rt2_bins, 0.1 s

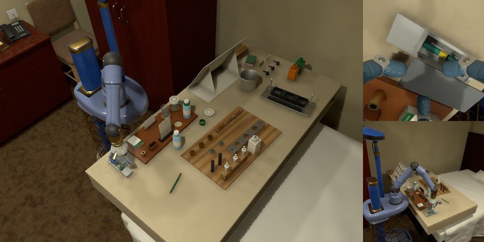R 402 -260 931, 0 1 -100, -100 1 0, 48, tips 0 -31 134, 28 16 134, -28 16 134. Base. Camera 1343 -759 2332, -47 48 -74, 75 66 -5

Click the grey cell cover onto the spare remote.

0 128 124 124 129 126 128 196 128 128 128 128 128 128 128 128 128 128 128 128
